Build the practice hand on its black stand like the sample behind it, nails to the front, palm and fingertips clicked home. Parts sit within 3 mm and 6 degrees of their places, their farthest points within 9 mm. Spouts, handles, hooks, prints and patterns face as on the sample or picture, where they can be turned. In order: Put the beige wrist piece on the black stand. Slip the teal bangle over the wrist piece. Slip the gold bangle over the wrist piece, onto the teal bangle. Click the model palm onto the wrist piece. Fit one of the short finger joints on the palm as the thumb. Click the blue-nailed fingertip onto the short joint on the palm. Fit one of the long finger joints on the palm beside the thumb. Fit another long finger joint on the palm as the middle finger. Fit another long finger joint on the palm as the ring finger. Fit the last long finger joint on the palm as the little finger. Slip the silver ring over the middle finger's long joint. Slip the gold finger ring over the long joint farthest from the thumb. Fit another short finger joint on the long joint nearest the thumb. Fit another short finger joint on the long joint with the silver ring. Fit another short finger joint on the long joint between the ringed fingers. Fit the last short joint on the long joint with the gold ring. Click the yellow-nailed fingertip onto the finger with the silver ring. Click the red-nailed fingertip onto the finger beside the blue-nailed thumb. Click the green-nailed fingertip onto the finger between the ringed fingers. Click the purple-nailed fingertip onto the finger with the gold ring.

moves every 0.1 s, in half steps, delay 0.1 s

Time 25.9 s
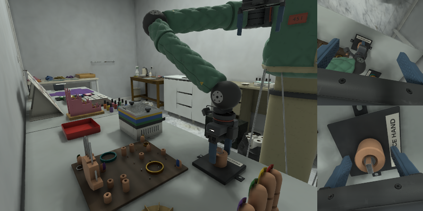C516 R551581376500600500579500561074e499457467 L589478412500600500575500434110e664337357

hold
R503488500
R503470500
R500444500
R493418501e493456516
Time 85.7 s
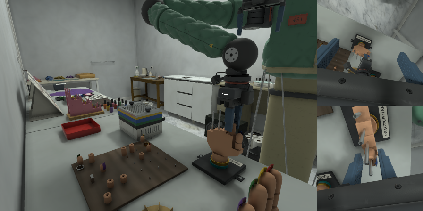C516 R556552369500600500579500561030e498444468 L589478412500600500575500434110e665338356

R503432500
R500406500e499454514
R480408504
R447424506
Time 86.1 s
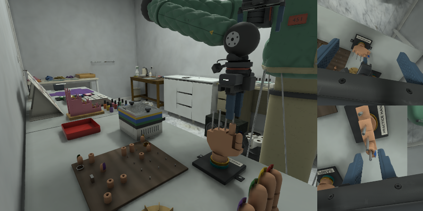C516 R556540369500600500579500561030e497437471 L589478412500600500575500434110e665338356

R418460509
R407504511e492508541
R400530512e495518531
R395538513e495524531
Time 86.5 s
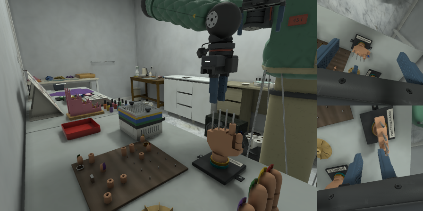C516 R541531371501600500579500561030e496433481 L589478412500600500575500434110e665338356

R400540512e495530528
R403536512e497528518
R403538512e497526515
R403538512e498528510 Le490516488
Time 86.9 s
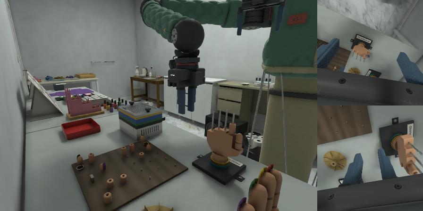C516 R519540373501600500579499561030e495437488 L589478412500600500575500434110e665338356

R400536512e498530504
R398540513e499532498 Le491520489
R401534511e499526493
R400538512e501534489
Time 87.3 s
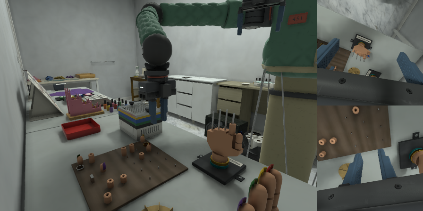C516 R497548376501600500579499561030e494442492 L589478412500600500575500434110e665337356

R398532510e501532486
R403536512e502534477
R398540513e502538469
R398536510
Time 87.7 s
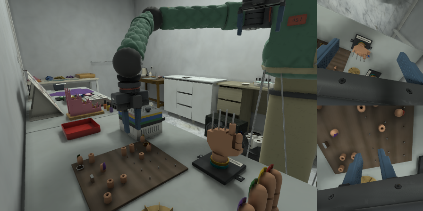C516 R475557378501600500579499561030e494447492 L589478412500600500575500434110e665338356

R400538512
R400536512
R407538511
R414542510e512548440
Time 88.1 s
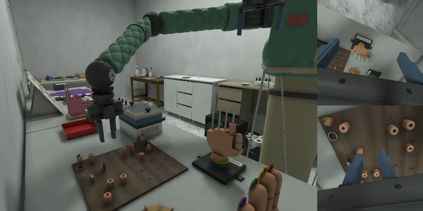C516 R453566380501600500579499561030e495454487 L589478412500600500575500434110e665338356

R436544508e513550441
R467540504e511548448
R493530501e510540460
R500512500e509526471
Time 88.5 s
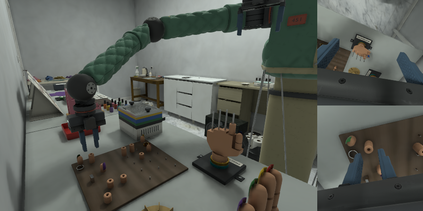C516 R439576382501600500579499561030e497462480 L589478412500600500575500434110e665338356

R503498500e506522476
hold
hold
hold
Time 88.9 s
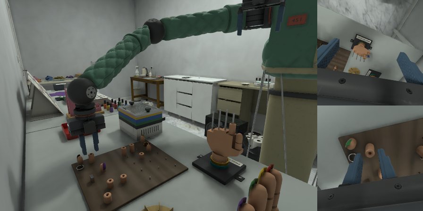C516 R438578382500600500579500561030e497463480 L589478412500600500575500434110e665338356

hold
R504496499
hold
hold
hold
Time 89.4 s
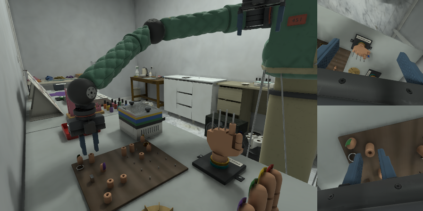C516 R438578382500600500579500561030e497463479 L589478412500600500575500434110e665338356

R503510500501498502500
R501524502
R503528500
R503520500
R503508500
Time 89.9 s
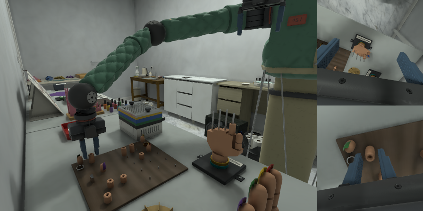C516 R438583382500600500579500562030e498466478 L589478412500600500575500434110e665338356

hold
hold
hold
hold
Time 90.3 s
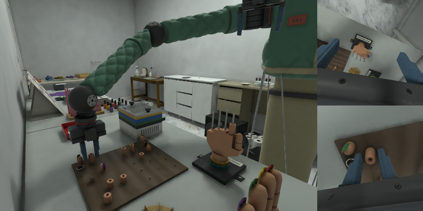C516 R438584382500600500579500562030e498467477 L589478412500600500575500434110e665338356

R504496502
R503496503
R503496503
hold
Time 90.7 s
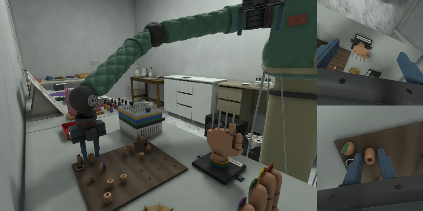C516 R438584382500600500579500562030e498467477 L589478412500600500575500434110e665338356

hold
R503494500500500500470
hold
hold
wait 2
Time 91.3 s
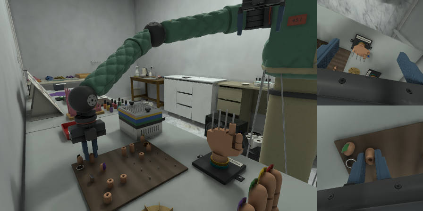C516 R438584382500600500579500562018e498467477 L589478412500600500575500434110e665338356

hold
R506484500
R508464501
R526442499e496474501
R553430497
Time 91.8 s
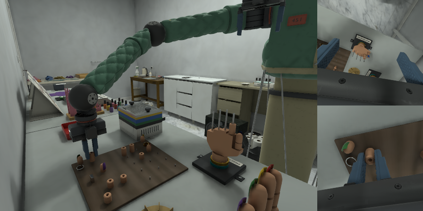C516 R439582382500600500578500562018e497465479 L589478412500600500575500434110e665338356

R579432494
R595444495
R603450491e497472515
R601454493e498472507
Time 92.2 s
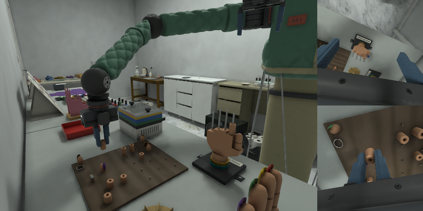C516 R453569381499600500579501562018e495455487 L589478412500600500575500434110e666338356

R603454491
R603456494
R604454493
R601452493e499482496 Le488512492
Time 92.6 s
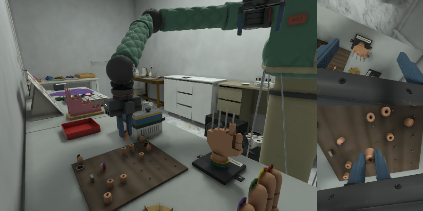C516 R474560380499600500579500562018e494448492 L589478412500600500575500434110e665338356

R603454494e499480490
R603452491e501480489
R603454491e501484486
R604454493
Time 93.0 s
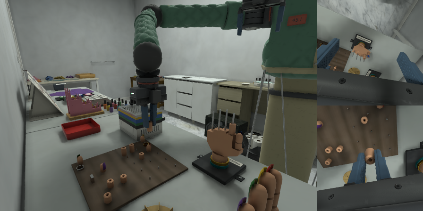C516 R494551378499600500579500562018e494443494 L589478412500600500575500434110e665338356

R601456493502502499500
R601454493
R603454494e502484472
R601454493e502480469
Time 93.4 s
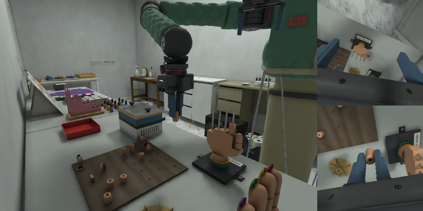C516 R516542376500600500579500561018e494439491 L589478412500600500575500434110e666339356

R603454491e505482459
R601456493500500500500e504486462
R601456493e504486462
R597458494e506488458
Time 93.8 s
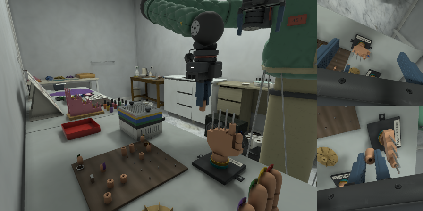C516 R537533375499600500579500561018e495433485 L589478412500600500575500434110e665338356

R580476495e506496458
R547506497e504510468
R521520500
R508514501
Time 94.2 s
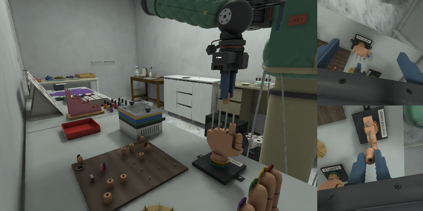C516 R552529374499600500579500561018e496431478 L589478412500600500575500434110e665338356

hold
hold
hold
hold
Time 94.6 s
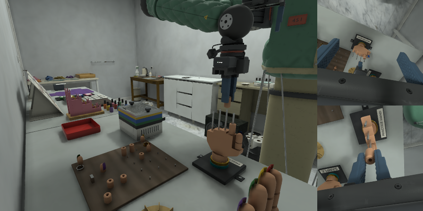C516 R553531374500600500579500561018e496432477 L589478412500600500575500434110e665338356

hold
hold
R503498500
hold
hold
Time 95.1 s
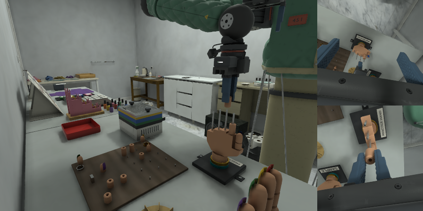C516 R553531374500600500579500561018e496432477 L589478412500600500575500434110e665338356

hold
R504506499
R504516499
R503526500
R502530499
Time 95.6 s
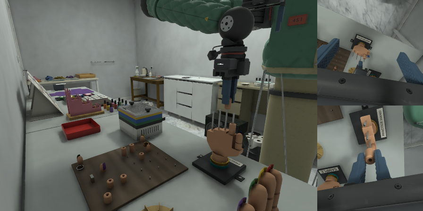C516 R553533374500600500579500561018e496434477 L589478412500600500575500434110e665338356

R503544500
R503554500e501534483
R503554500e501528483
R503544500
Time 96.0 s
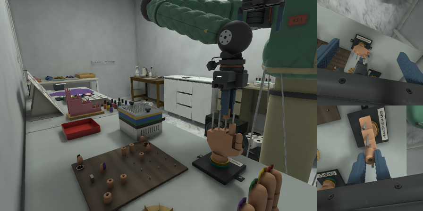C516 R553542374500600500579500561018e496439475 L589478412500600500575500434110e665338356

R503530500
R503518500
R503506500
hold
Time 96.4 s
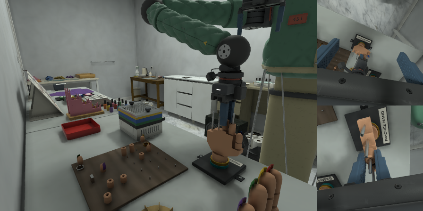C516 R553550374500600500579500561018e497442473 L589478412500600500575500434110e664337357

hold
R503500500500500500512
hold
hold
hold
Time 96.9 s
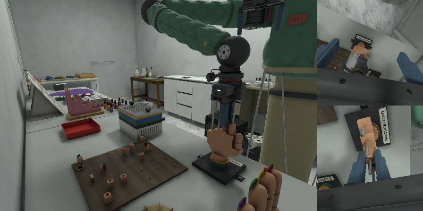C516 R553550374500600500579500561018e497442473 L589478412500600500575500434110e664337357

hold
hold
R504482502
R504462502
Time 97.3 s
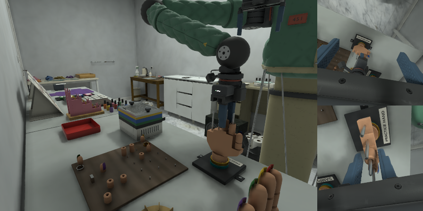C516 R553550373500600500579500561030e497443473 L589478412500600500575500434110e664337357

R503436500
R498412501e500460513
R478416505e498462528
R447440511e495476544
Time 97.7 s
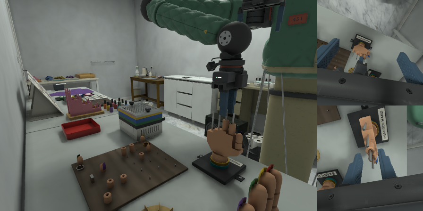C516 R552538374500600500579500561030e496436476 L589478412500600500575500434110e665338357

R422478519e493496553
R409516522e493514551
R409542522e494528542
R408546521e496532532
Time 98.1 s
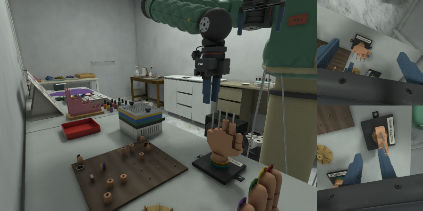C516 R538533377500600500579500561030e495434487 L589478412500600500575500434110e665338356

R412546520e496528529
R412548520e496528527
R410546521e498526520 Le485512489
R410546521e499528514
